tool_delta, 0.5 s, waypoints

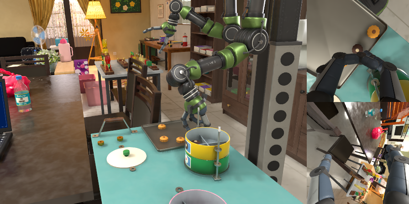R -6 142 1594, -79 59 15, -58 -80 11, 126, tips 0 -75 146, 12 74 147, -12 74 147. L 161 435 952, 11 97 21, 74 6 -67, 9, tips 0 21 146, 12 21 97, -12 -33 146. Base. Camera 1288, -1 31 95, 100 3 0

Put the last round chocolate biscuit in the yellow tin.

R500500500i500500500m500500500 L503500530500500500499t500500500i500500500m500500500 B500500500
